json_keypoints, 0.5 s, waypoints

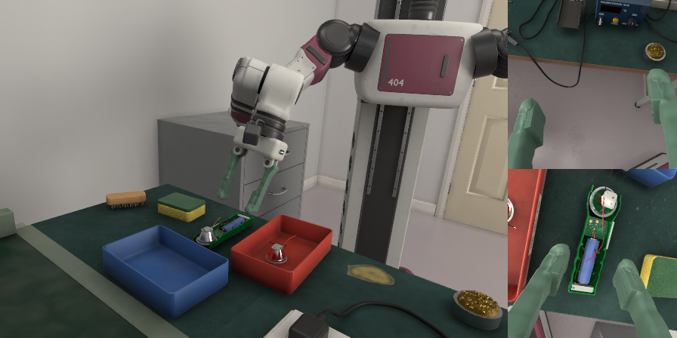R 482 -364 729, 24 -28 -93, -40 -90 17, 46. L 532 227 875, 64 -33 -69, -21 -95 25, 100. Camera 1059 -255 966, -95 -14 -30, -16 99 5
{"right": {"points": [453.2, -329.6, 840.1, 495.5, -334.2, 723.3, 469.4, -393.3, 734.5]}, "left": {"points": [455.4, 266.4, 958.6, 520.0, 170.6, 890.4, 544.7, 284.1, 860.1]}}

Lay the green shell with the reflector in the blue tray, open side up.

{"right": {"points": [449.5, -336.4, 794.2, 491.2, -342.7, 677.7, 466.7, -398.2, 688.2]}, "left": {"points": [455.4, 266.4, 958.5, 520.1, 170.7, 890.3, 544.7, 284.2, 860.0]}}
